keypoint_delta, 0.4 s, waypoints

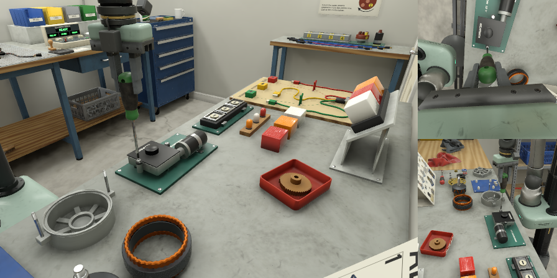R -166 181 555, 0 100 0, 96 0 -30, 31. Base. Camera 415, 0 48 88, 100 0 0

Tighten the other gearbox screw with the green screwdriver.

R498500500515501461485500539 B500500500
